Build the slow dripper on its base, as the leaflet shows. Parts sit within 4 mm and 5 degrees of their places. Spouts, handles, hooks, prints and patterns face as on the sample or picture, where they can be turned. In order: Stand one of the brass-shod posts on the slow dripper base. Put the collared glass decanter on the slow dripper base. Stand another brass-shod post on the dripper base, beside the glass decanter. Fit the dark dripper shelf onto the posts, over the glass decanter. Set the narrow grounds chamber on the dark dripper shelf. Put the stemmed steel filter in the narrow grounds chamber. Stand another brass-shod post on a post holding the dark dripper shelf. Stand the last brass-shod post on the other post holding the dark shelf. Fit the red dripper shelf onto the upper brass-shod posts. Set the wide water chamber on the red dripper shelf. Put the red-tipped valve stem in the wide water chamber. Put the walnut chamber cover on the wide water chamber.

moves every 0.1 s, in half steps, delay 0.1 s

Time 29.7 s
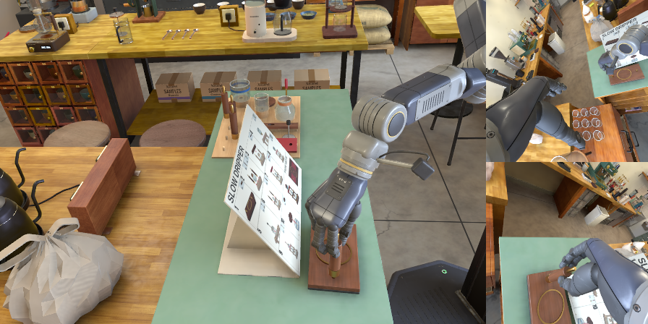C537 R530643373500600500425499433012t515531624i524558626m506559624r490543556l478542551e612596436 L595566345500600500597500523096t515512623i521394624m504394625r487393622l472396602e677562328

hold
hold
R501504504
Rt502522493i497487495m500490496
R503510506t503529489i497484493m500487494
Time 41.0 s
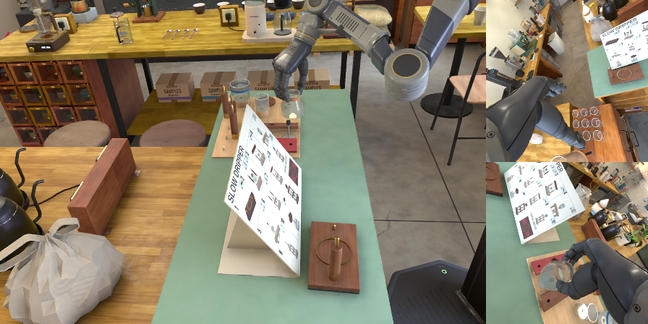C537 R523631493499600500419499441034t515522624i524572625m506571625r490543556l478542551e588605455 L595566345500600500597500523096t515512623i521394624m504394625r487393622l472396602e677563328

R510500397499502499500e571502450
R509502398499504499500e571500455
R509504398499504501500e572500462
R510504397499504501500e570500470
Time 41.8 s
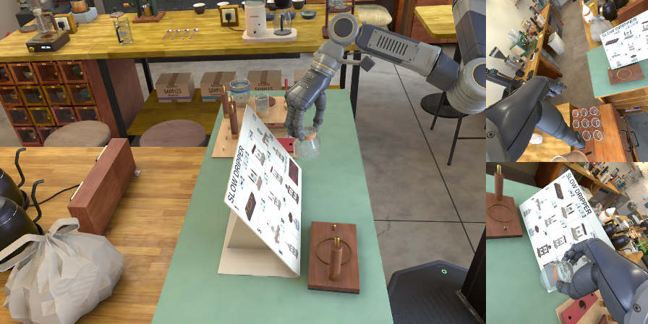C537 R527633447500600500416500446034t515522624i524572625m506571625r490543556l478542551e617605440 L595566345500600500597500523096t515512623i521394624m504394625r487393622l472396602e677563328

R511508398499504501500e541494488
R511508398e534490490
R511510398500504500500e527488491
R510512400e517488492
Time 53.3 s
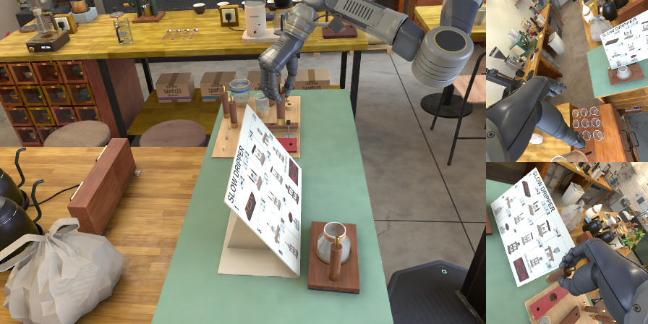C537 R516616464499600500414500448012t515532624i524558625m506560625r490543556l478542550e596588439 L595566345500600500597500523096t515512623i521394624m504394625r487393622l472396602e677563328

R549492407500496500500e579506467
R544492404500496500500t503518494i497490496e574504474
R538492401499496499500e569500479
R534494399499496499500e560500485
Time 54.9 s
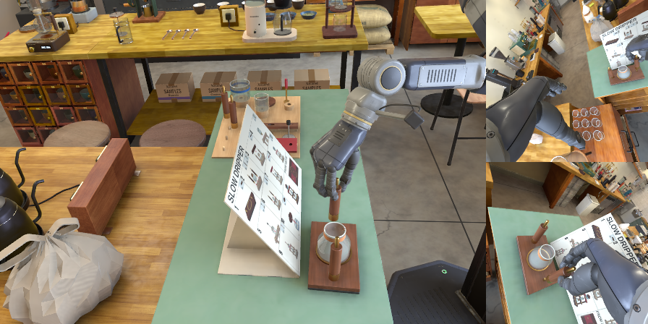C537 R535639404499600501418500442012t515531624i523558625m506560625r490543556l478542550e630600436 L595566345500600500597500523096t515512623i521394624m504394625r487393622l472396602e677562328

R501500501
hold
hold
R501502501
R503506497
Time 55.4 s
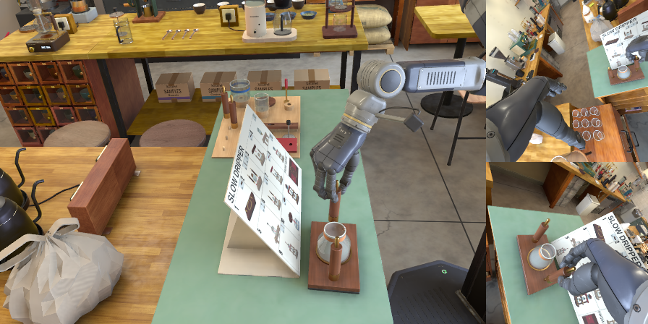C537 R535639404499600500418500442012t515531624i523558625m506560625r490543556l478542550e630600436 L595566345500600500597500523096t515512623i521394624m504394625r487393622l472396602e677562328

R503510497
R503512500
R503514506
R501512507
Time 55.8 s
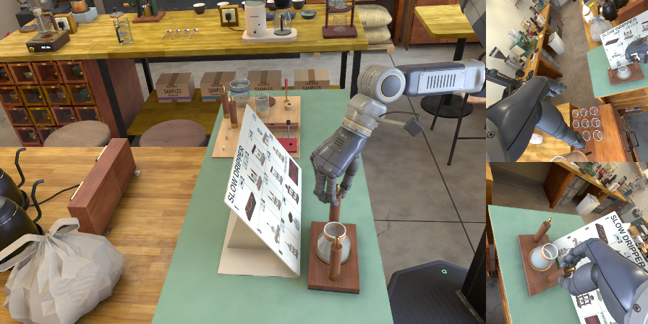C537 R535642403499600500418500442012t515531624i523558625m506560625r490543556l478542550e630601437 L595566345500600500597500523096t515512623i521394624m504394625r487393622l472396602e677562328

R503510506
R503510506
R503508506
hold
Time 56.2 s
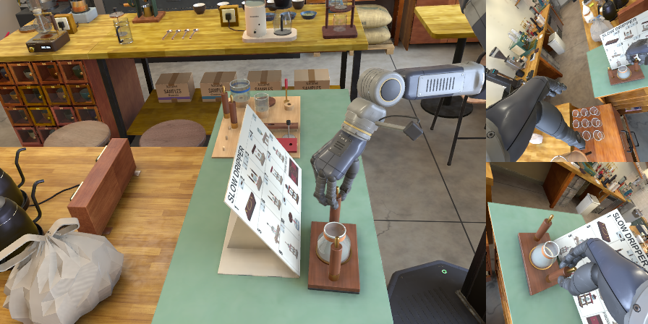C537 R535644404499600500418499442012t515531624i523558625m506560625r490543556l478542550e630603437 L595566345500600500597500523096t515512623i521394624m504394625r487393622l472396602e677562328

hold
R503512503t503522492i498488495m499492496
R503518503t504530487i497483493m499488494l500500501
R504520504t504531487m499487494
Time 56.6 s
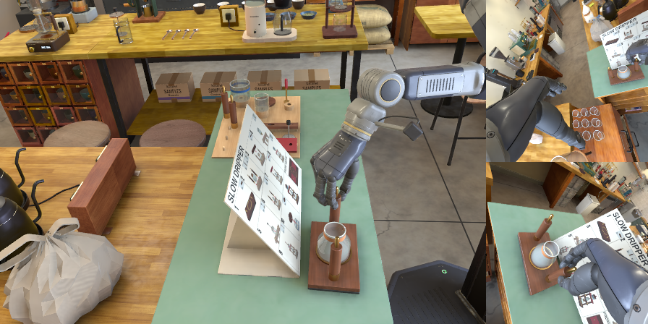C537 R535644404499600500418499442012t515532624i524558625m506560624r490543556l478542551e630603438 L595566345500600500597500523096t515512623i521394624m504394625r487393622l472396602e677562328

R503522506
R501522504
R501520504
hold
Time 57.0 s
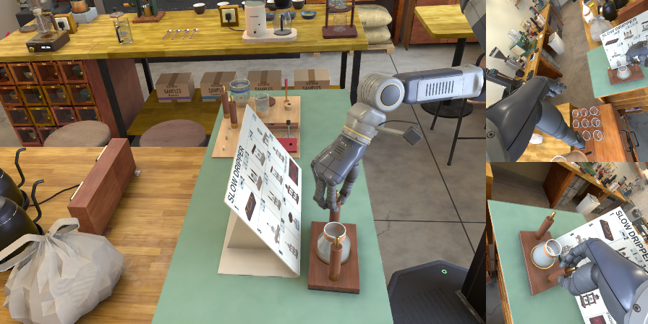C537 R535646404499600500418499442011t515532624i524558625m505559624r490543556l478542551e630604438 L595566345500600500597500523096t515512623i521394624m504394625r487393622l472396602e677562328

hold
R501512504
R501508504t503523491i498487495m500490496
R501504504t501508498i499495499m500497499
R501502504t500499500i500501500m500501500
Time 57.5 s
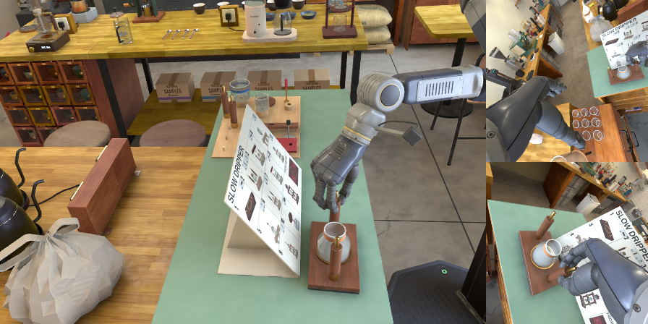C537 R535646404499600500418499442011t515532624i524558625m505560624r490543556l478542551e630604438 L595566345500600500597500523096t515512623i521394624m504394625r487393622l472396602e677563328

Rt500498500i499502500m500502500
R504500504t500498500i500503500m500503500
R504500504t500497500i500504500m500504500
Rt500493500i500510500m500509500r500500503l501498502
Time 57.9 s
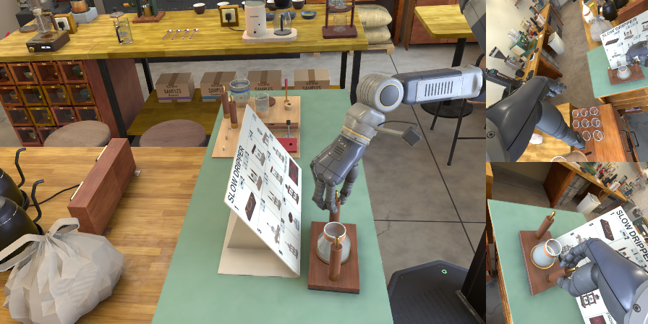C537 R535646404499600500418499442017t515529624i524561626m505563625r490543556l478542551e630604438 L595566345500600500597500523096t515512623i521394624m504394625r487393622l472396602e677562328

Rt500495500i500508500m501506500r500499504l500499503
Rr500498507l501498505
R501496501
R500484503r499500503l500500502e497488491
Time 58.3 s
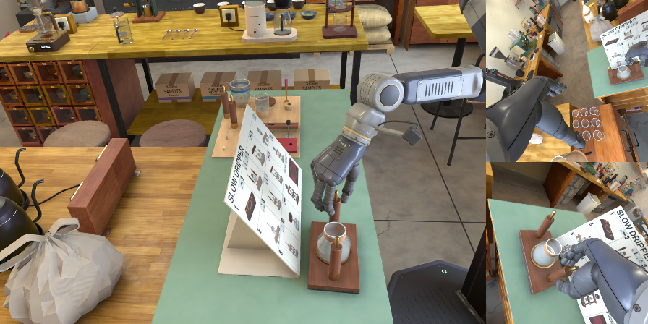C537 R535646404499600500418500442030t515524624i524570625m506569625r490541562l478540556e630604438 L595566345500600500597500523096t515512623i521394624m504394625r487393622l472396602e677562328

R500472506500498500500r500500502l500500502e498482489
R498466521499496501500r500500502
R493464539496492501500l500500502
R487470570496486501500r500499501
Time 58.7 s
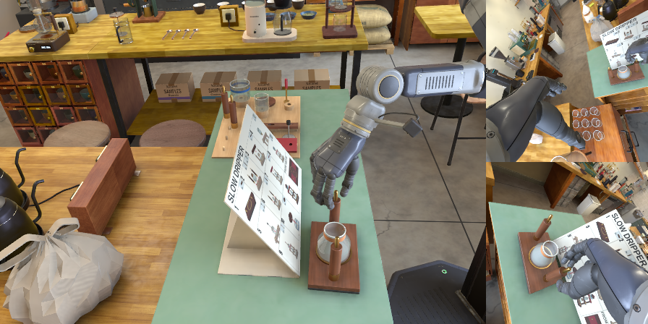C537 R535641407499600500420499440031t515524624i524570625m506569625r490541565l478539558e629602437 L595566345500600500597500523096t515512623i521394624m504394625r487393622l472396602e677562328

R479476594496480501500t500496500i500504500m500505500r500499501l501500501
R477482607494478503500t500487501i500513500m500514501e450506508
R477486610493478504500t500488500e440504510
R476492611493476504500e429508518
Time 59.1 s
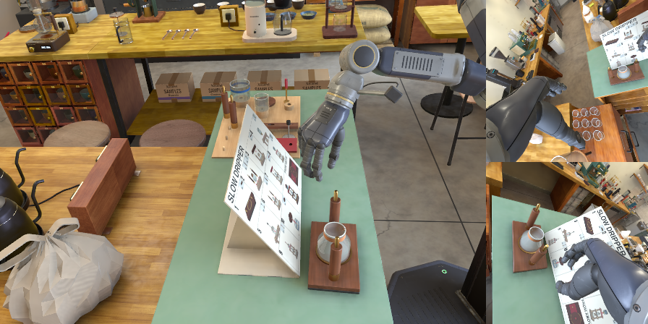C537 R530636426497600495429495430048t515516625i524579626m506579625r490540566l479539559e620603439 L595566345500600500597500523096t515512623i521394624m504394625r487393622l472396602e677562328

R476494611494476503500e417508526
R476494611494476503500e411504531
R476498611494476503500e407502541
R476500611494478503500e405500551
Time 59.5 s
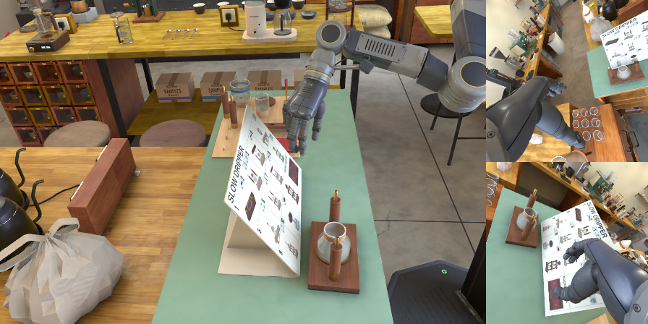C537 R524635450495599490443489418056t515511624i524583625m506583626r490540566l479539559e600605446 L595566345500600500597500523096t515512623i521394624m504394625r487393622l472396602e677563328

R476500611493478504500e406498561
R476502611493476504500e410496571
R477504613494476503500e414494581
R475508614494478503500e421494591
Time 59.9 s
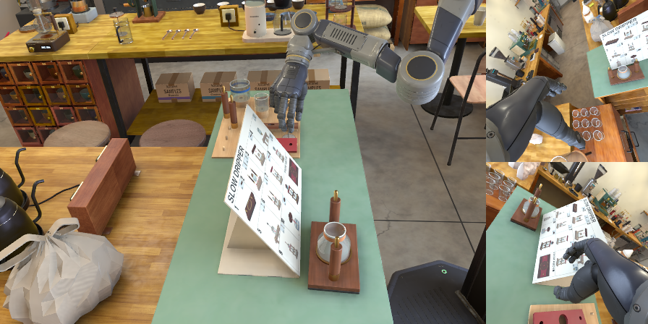C537 R519635474495599484459484410057t515511624i524583625m506583626r490540566l479539559e581604461 L595566345500600500597500523096t515512623i521394624m504394625r487393622l472396602e677563328

R474512612493478504500e427484594
R476518611493478504500e425456590
R478526608494478503500e432450594
R477536601496480504500e453470605
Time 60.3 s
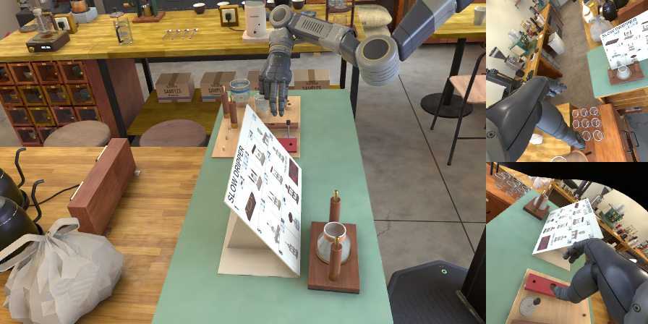C537 R514638494496598479473479406057t515511624i524583625m506583626r490540566l479539559e569600476 L595566345500600500597500523096t515512623i521394624m504394625r487393622l472396602e677563328

R479546594496482504500
R485556572497486503500
R492562546497490503500
R498552521
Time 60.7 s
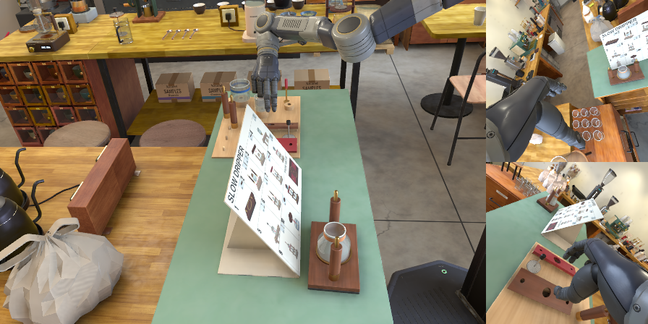C537 R509650515497597475488475404057t515511624i524583625m506583626r490540566l479539559e562597504 L595566345500600500597500523096t515512623i521394624m504394625r487393622l472396602e678563328

R501534507
R501520499
R501510499
hold
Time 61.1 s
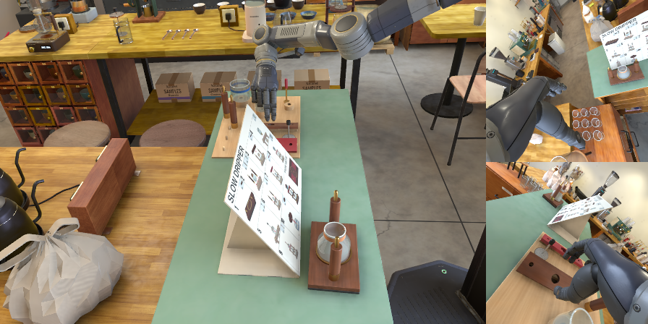C537 R508657516497597474489474404057t515511624i524583625m506583626r490540566l479539559e563598507 L595566345500600500597500523096t515512623i521394624m504394625r487393622l472396602e677563328

hold
hold
hold
hold
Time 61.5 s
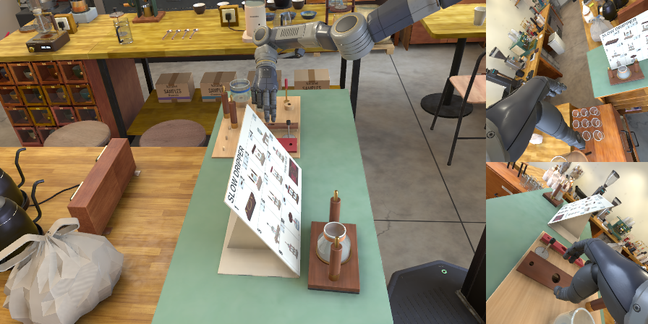C537 R508657517497597474489474404057t515511624i524583625m506583626r490540566l479539559e563598507 L595566345500600500597500523096t515512623i521394624m504394625r487393622l472396602e677563328

R504498499
hold
R503500500
hold
hold
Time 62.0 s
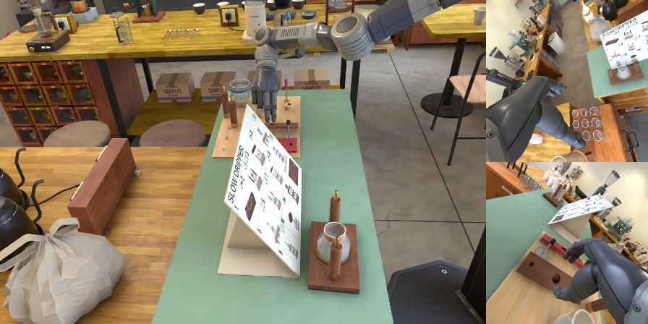C537 R508657516497597474489474404057t515511624i524583625m506583626r490540566l479539559e563599507 L595566345500600500597500523096t515512623i521394624m504394625r487393622l472396602e677563328

R501514501
R500530500t500505500i500496500m500495500
R503536500t500506500i500495500
R503532503i500495500m500494500
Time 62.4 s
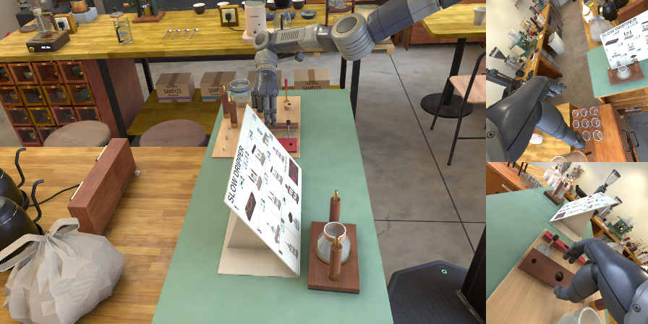C537 R508662516497597474489474404049t515515624i524580626m506579626r490540566l479539559e564600509 L595566345500600500597500523096t515512623i521394624m504394625r487393622l472396602e677563328

R501520501t500504500i500495500m500494500
Rt500499500i500495500m500494500
Rt499499500i500499500m500499499
Rt500511499i499495499m500494498r500500499l500500499
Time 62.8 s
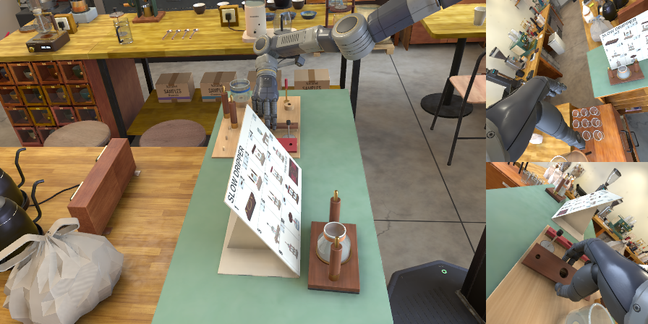C537 R508664516497597475489474404044t515516624i524576626m506575626r490540566l479539559e564600511 L595566345500600500597500523096t515512623i521394624m504394625r487393622l472396602e677563328

Rt501524495i499490498m500489496r500500497l500500497
Rt503533491i498485497m499484495
Rr500500497l501500497
Rt503532491i498483496m499483495r500500497
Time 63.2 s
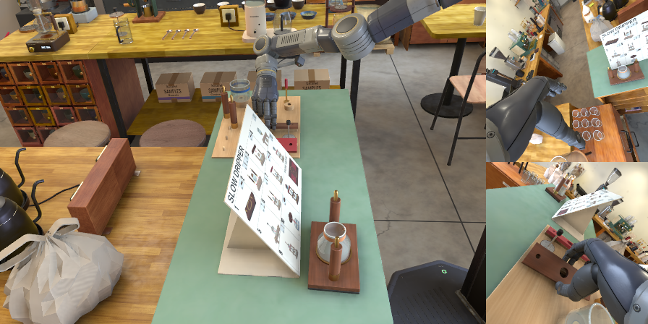C537 R508664517497597475489475404040t515519624i524575625m506575625r490540563l479539557e564600511 L595566345500600500597500523096t515512623i521394624m504394625r487393622l472396602e677563328

Rr500500497l500501498
Rr500500497l500500498
hold
Rr500501497l500501498
hold
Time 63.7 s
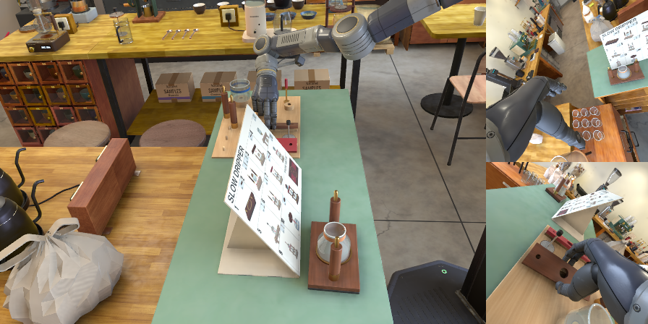C537 R508664517497597475489475404039t515520624i523574625m506574625r491540558l479541553e564600511 L595566345500600500597500523096t515512623i521394624m504394625r487393622l472396602e677563328

R501506499500502500500
Rm500484495r499501499l500501498
hold
R501504499
R503490500r500502499
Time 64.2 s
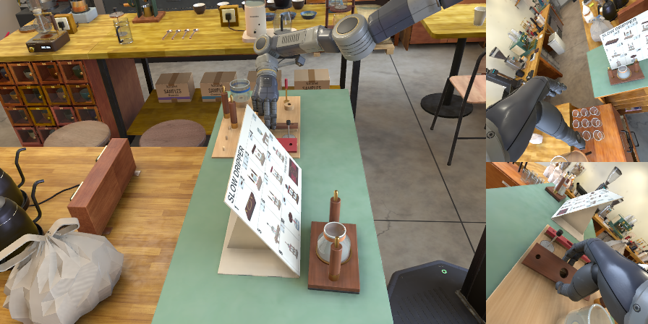C537 R508664517496597476489475404039t515520624i523574625m506574625r490541557l478542551e564600510 L595566345500600500597500523096t515512623i521394624m504394625r487393622l472396602e677563328

R503472497
R506450492499502499500t503531490i499484497m500484495e491486464
R510430482499506499500e490484443
R520426460503516497500e498492411
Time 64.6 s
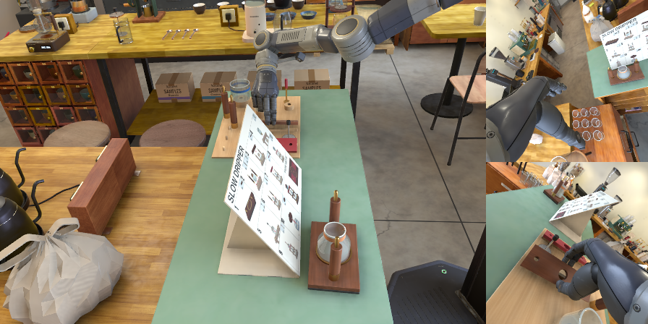C537 R508656515497597475487475404033t515522624i524570625m507571624r490543556l478542551e563599502 L594566345500600500597500523096t515512623i521394624m504394625r487393622l472396602e677563328

R530432436504524496500e512500384
R539444416504530493500t505533489i498487497e529502371
R542456408504534493500e545504373
R542466405504534493500e557500377
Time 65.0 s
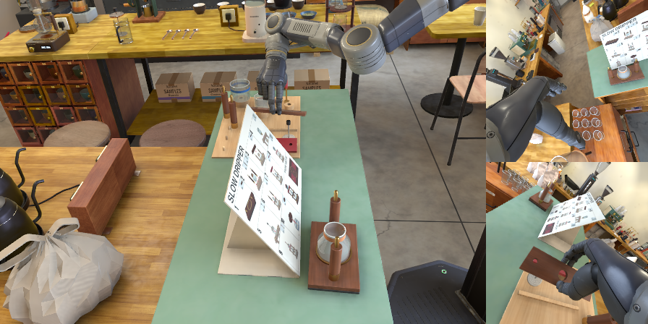C537 R515643500496598479468479408033t514522624i524570625m507570624r490543556l478542550e569599474 L595566345500600500597500523096t515512623i521394624m504394625r487393622l472396602e677563328

R544474406504536493500e568494383
R542478408506536492500e581492391
R541480406506536492500e594488398
R535482403504536493500e602480407
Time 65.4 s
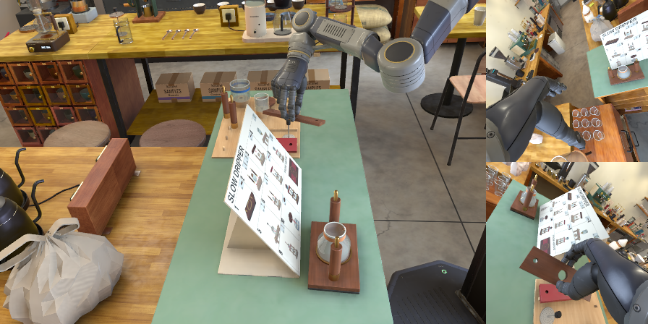C537 R524638479496599484443485419033t514522624i524570625m507570624r490543556l478542550e587597450 L595566345500600500597500523096t515512623i521394624m504394625r487393622l472396602e677563328

R531482402504534493500e609474417
R528480402504534493500e614474431
R524480400504536493500t506533488i498487496e615470444
R518482400506536492500e610466457
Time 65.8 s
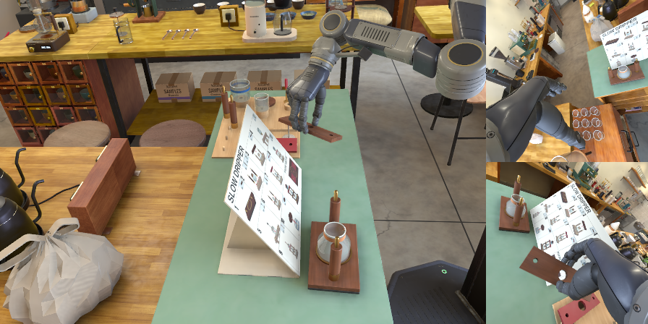C537 R530634458497599489423491437033t514522624i524570625m507570624r490543556l478542550e611591434 L595566345500600500597500523096t515512623i521394624m504394625r487393622l472396602e677563328

R516480400506536492500e603466469
R511480398504536493500e587462478
R507482397504536493500
R503482398504536493500m499487496
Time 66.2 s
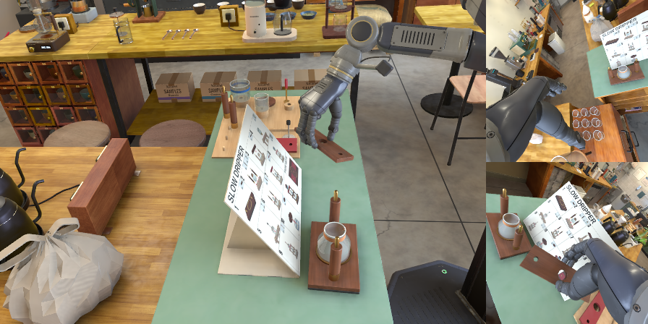C537 R533630435501600493408498460033t516522624i523570625m507570624r490543556l478542550e630583429 L595566345500600500597500523096t515512623i521394624m504394625r487393622l472396602e677563328

R499480400506536495500
R497482398506538495500
R496484397506538495500
R496490399504538493500e470490498
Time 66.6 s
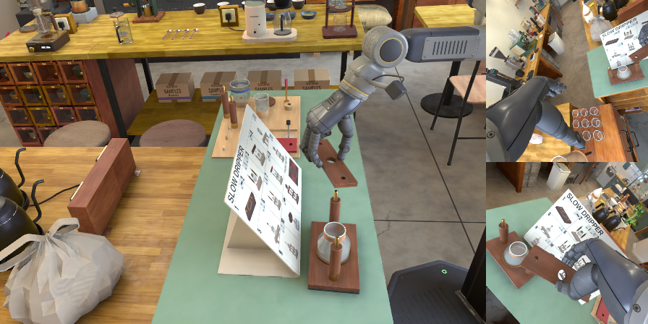C537 R533627415504600496402504483033t516522624i523571625m507571625r490543556l478542550e633580429 L595566345500600500597500523096t515512623i521394624m504394625r487393622l472396602e677562328

R496498405503536494500e451490497
R497508418503530494500e443496501
R499520438502524496500e442502503
R500524465500514497500e463502505
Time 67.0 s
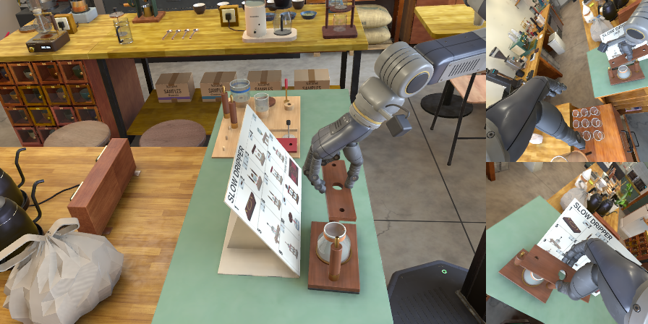C537 R532627394509600499401509509033t516522624i523571625m507571625r490543556l478542550e624579428 L595566345500600500597500523096t515512623i521394624m504394625r487393622l472396602e677562328

R502522487500506500500
R504514499
R504508502
hold
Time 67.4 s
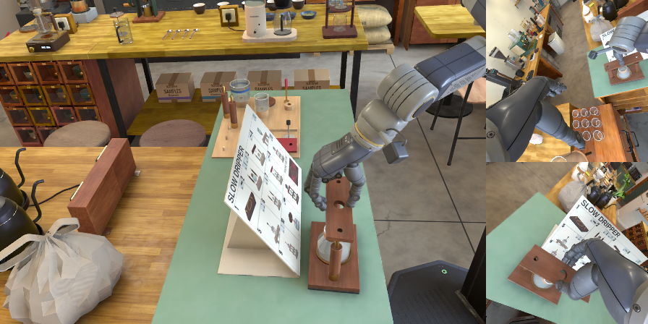C537 R532631389509600499402509516033t516522624i523571625m507571625r490543556l478542550e620580429 L595566345500600500597500523096t515512623i521394624m504394625r487393622l472396602e677562328

hold
R500498503
hold
hold
